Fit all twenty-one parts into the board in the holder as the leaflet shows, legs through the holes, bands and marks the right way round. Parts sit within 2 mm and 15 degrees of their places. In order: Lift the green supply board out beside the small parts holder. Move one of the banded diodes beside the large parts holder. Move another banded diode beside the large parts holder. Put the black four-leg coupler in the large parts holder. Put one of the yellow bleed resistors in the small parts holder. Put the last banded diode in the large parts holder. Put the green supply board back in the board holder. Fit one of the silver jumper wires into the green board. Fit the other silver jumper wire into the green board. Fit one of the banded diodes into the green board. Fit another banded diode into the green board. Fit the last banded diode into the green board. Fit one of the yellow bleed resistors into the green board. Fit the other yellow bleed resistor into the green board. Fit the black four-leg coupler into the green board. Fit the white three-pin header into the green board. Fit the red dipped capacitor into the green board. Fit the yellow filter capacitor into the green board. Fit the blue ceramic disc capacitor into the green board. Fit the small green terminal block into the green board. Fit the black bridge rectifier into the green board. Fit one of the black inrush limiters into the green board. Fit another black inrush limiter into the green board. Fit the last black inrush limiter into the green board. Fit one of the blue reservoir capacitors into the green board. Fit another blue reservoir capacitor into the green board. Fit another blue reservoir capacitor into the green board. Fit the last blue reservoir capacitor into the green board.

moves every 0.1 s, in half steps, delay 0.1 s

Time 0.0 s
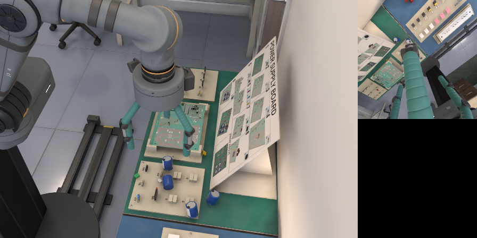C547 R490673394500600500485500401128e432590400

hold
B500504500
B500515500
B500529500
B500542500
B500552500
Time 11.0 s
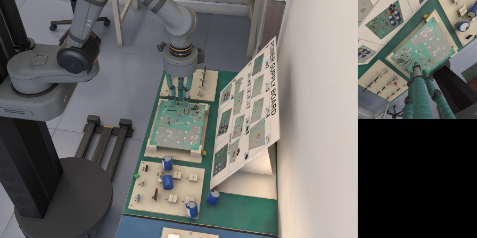C547 R501722475499600500486500401023e452615481

R500538500
R500532500
R500522500500500498500
R500514500
hold
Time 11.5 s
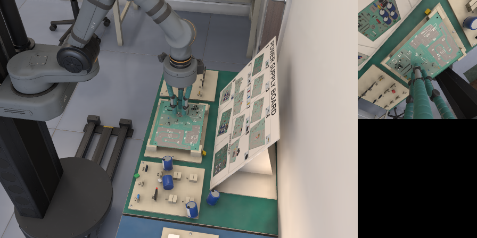C547 R501731475499600500485500401019e457618481

R500502500
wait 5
R500506500
R500510500
R500512500
R502512500
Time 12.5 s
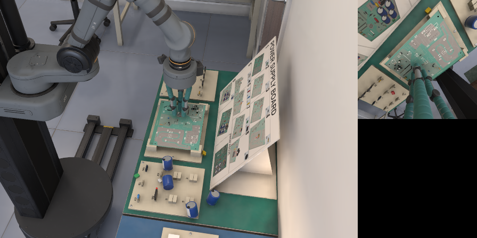C547 R500732475499600500485500401019e458618481

R500510500
R500506500
hold
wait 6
R500502500500500500489
hold
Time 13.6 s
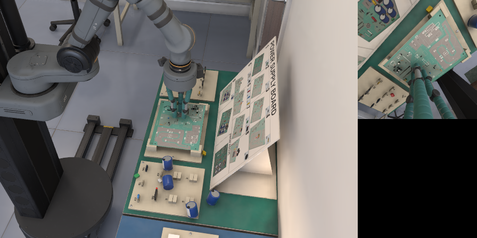C547 R501734475499600500485500401019e459619481

hold
hold
hold
hold
R500500498500500500496
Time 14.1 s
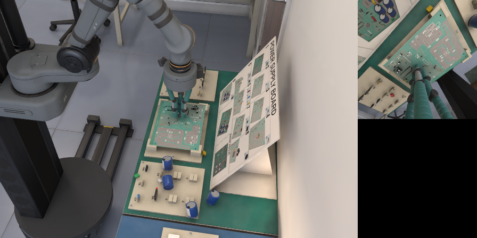C547 R501735475499600500485500401012e460619481

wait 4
R500498498
hold
R500496498
R500492498
R500484498
R500478502
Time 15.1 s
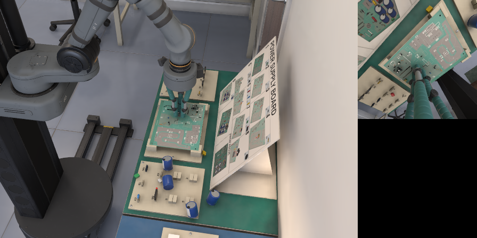C547 R501734475499600501485501401012e459619480

R500478516
R501484536498500498500
R503492550
R502498560
R504500570
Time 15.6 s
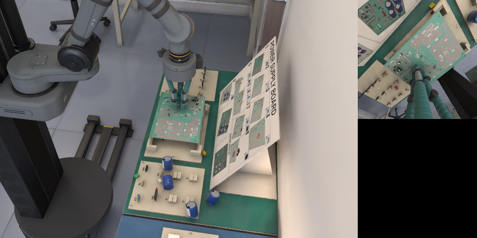C547 R501729481500600500485500401012e456617485

R505500578500500498500
R503498582e495502555
R502498585
R503500582500500498500
R502500576
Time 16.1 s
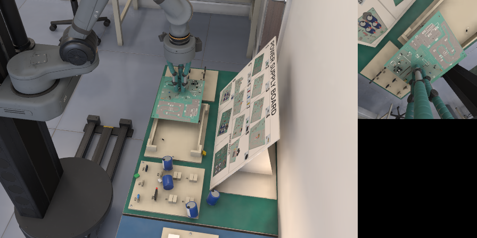C547 R501729503501600499484500401012e455617499

R504498572502500498500
R503500566
R502500560
R502500556500500498500
R501500550
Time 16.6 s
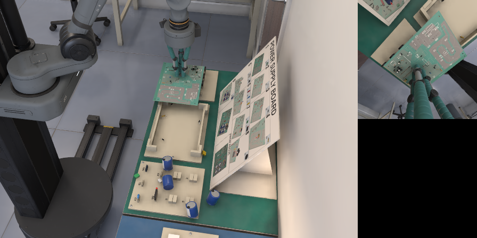C547 R501729522502600499484500401012e455619510

R502502544
R503508534
R501516524500500498500
R500520512
R498520502
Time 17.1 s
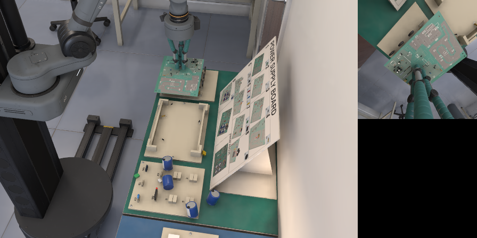C547 R502732533503600499484499401012e456621517

R500516498
R500512500
R500506500
hold
hold
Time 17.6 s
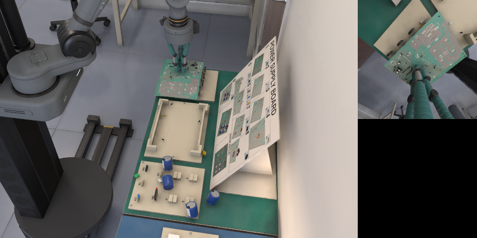C547 R501736534504600499484500401012e458622518

hold
hold
hold
hold
hold
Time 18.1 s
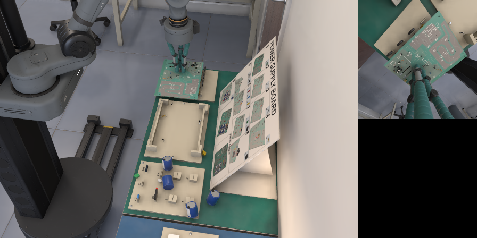C547 R501736533504600499484500401011e458622518

R500500500
R500502500498500498500
hold
R500502500498500500500
R500504500498500500500
